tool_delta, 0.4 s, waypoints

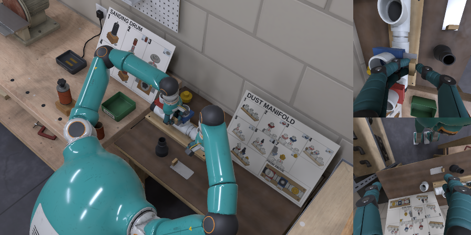R 139 1140 772, 0 100 0, -62 0 78, 126, tips 0 -75 146, 12 74 147, -12 74 147. L 46 1338 1123, 12 98 15, -64 19 -74, 11, tips 0 16 144, 12 -12 145, -12 -13 146. Base. Camera 1478, 3 76 65, 100 -4 0

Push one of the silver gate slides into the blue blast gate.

R500500500500500500500 L501496476500500500502t500499500i500496501m500499500 B500500500
